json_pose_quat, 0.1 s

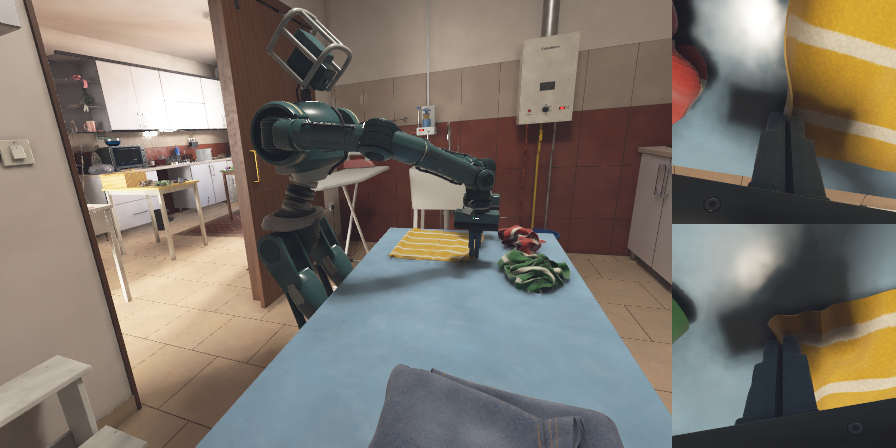R 571 -105 826, -3 0 -100, -100 0 3, 2. L 581 135 827, -2 1 -100, -100 0 2, 2. Base. Camera 592 -1061 1172, -40 88 -25, 91 40 -8
{"right": {"position": [0.571, -0.105, 0.826], "rotation": [0.010, 0.706, -0.708, -0.012], "gripper": 0.002}, "left": {"position": [0.581, 0.135, 0.827], "rotation": [0.003, 0.708, -0.707, -0.011], "gripper": 0.002}, "base": [0.000, 0.000, 0.000]}

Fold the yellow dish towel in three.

{"right": {"position": [0.561, -0.105, 0.846], "rotation": [0.006, 0.707, -0.707, -0.009], "gripper": 0.000}, "left": {"position": [0.569, 0.136, 0.849], "rotation": [-0.001, 0.707, -0.707, -0.008], "gripper": 0.000}}
